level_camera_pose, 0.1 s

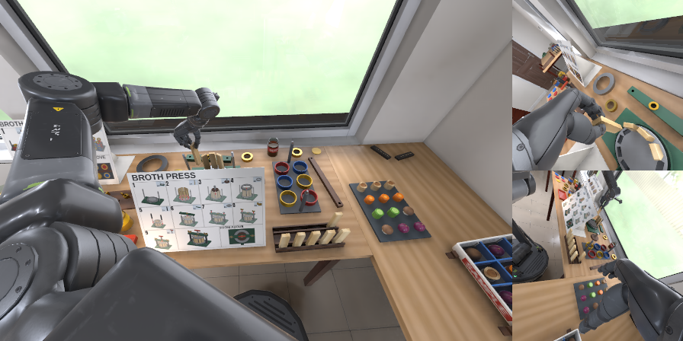R 562 299 144, 0 100 0, -80 0 60, 96, tips 15 -12 123, 21 106 124, 4 106 125, -13 107 122, -28 104 102. L -250 474 557, 0 100 -1, 97 0 -25, 7, tips 15 -35 124, 23 -57 125, 6 -58 125, -10 -42 56, -22 -42 51. Base. Head 27 48. Camera 685, 0 75 67, 100 0 0
R641575286500600500420500560096t500500500i500500500m500500500r500500500l500500500 L437618389500600499597500475007t500500500i500500500m500500500r500500500l500500500 B500500500 E500500

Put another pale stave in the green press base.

L437629389500600499597500475000t501487496i499507497m500505498r500500501
